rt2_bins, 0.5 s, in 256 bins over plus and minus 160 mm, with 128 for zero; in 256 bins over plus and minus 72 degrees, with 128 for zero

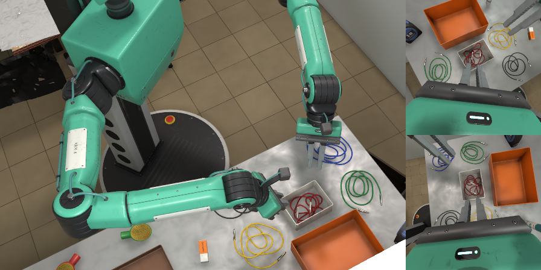R 675 -278 155, 30 44 -85, 83 -56 1, 14. L 711 -141 150, 16 -53 -83, -95 -30 1, 14. Camera 915 -834 1443, -34 42 -84, 88 47 -12

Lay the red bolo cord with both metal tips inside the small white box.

0 122 118 131 128 128 128 223 125 139 131 128 128 128 223
